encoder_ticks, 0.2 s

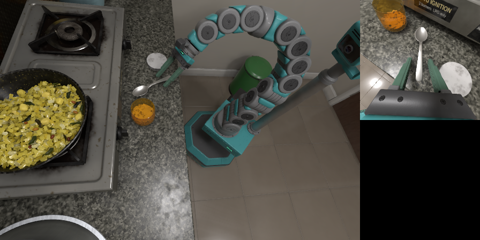R joints 62 -5 12 26 8 21 131, 316 -322 854, 68 -18 -71, -26 -97 0, 44. Torso joints 203. Camera 660 -54 1432, -40 -16 -90, -64 76 15
2754,1987,2188,2338,2144,2285,3541,44,203

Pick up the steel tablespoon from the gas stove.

2754,1987,2189,2339,2144,2284,3540,4,203
